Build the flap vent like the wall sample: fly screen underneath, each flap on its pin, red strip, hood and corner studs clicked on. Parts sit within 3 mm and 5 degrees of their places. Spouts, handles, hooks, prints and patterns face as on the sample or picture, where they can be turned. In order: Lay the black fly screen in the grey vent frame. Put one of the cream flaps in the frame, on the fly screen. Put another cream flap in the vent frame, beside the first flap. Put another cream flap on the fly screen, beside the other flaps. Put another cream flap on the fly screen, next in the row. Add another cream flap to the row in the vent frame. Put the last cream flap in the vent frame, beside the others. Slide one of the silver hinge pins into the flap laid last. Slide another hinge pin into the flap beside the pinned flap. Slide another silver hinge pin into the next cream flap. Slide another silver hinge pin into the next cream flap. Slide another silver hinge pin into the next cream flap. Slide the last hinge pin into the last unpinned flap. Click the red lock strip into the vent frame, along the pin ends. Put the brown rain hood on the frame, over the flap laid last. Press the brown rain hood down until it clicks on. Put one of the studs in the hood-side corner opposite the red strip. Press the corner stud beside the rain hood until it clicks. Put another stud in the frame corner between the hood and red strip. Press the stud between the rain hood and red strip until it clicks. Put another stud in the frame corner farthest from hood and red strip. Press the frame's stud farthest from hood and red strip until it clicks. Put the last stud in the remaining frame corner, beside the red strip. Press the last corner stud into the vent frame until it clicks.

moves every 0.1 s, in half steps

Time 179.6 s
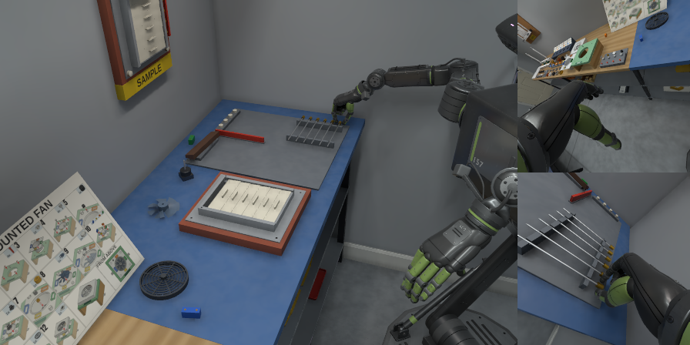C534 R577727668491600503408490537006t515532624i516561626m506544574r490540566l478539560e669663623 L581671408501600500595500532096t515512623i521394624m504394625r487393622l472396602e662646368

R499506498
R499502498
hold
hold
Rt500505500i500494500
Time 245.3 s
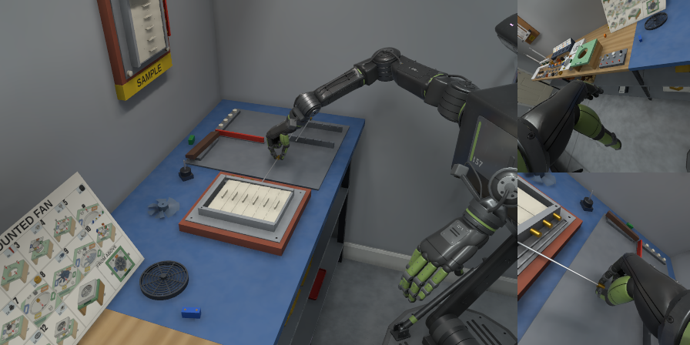C534 R514722600501600493409504540000t515535624i516556626m507543569r490540561l480538555e605651622 L581671408501600500595499531096t515512623i521394624m504394625r487393622l472396602e661646368

hold
R502496499
hold
R501496497
R495498482
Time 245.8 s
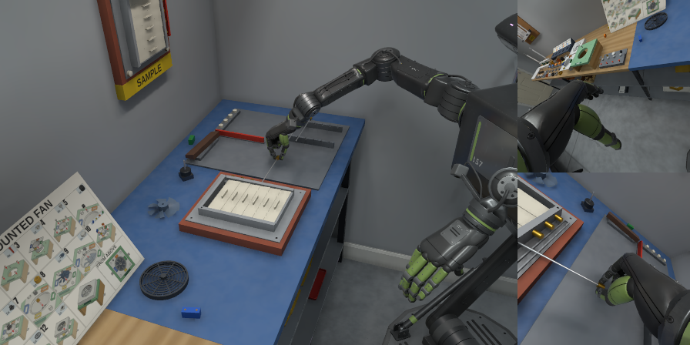C534 R514722599501600493409504540000t515535624i516556626m507543569r490540561l480538555e605651622 L581671408501600500595499531096t515512623i521394624m504394625r487393622l472396602e661646368

R489498464
R480496444
R475496428
R470496417
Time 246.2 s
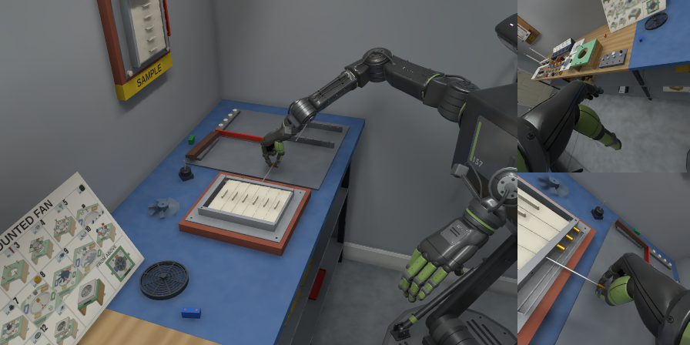C534 R509722586501600493408504540000t515535624i516556626m507543569r490540561l480538555e597650618 L581671408501600500595499531096t515512623i521394624m504394625r487393622l472396602e661646368

R469496415
R472496420
R475496428e449490455
R480496444e460486461
